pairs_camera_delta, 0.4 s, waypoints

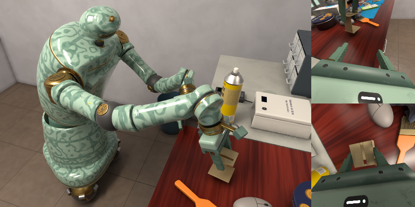R 202 160 723, 38 78 50, -51 63 -59, 57. L 137 73 884, 8 84 -53, -94 24 25, 85. Camera 1390, 0 -80 -59

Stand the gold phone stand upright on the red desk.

R: position x=-22 y=-32 z=+41 rotation rx=-0.2 ry=-16.1 rz=-12.0 grip=-11 | L: position x=+0 y=+0 z=+0
